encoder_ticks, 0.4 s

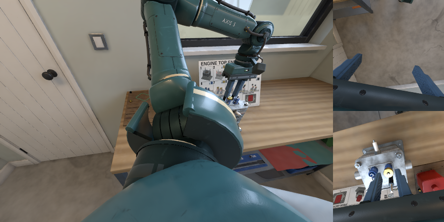R joints 149 43 45 110 -126 -75 -97, -131 -541 210, -1 1 -100, 93 37 -1, 29. L joints 114 18 -99 80 -68 93 -119, 488 52 224, 0 0 -100, 0 100 0, 110. Torso joints 368. Base. Head -77 40. Camera 48 -83 455, 17 -75 -64, -98 -22 0
3739,2541,2559,3303,610,1199,943,29,3343,2252,921,2961,1280,3101,694,110,368,0,0,2048,1167,2502

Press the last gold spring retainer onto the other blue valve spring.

3639,2461,2628,3311,597,1140,1022,34,3343,2251,921,2960,1280,3101,694,110,368,0,0,2048,1169,2502
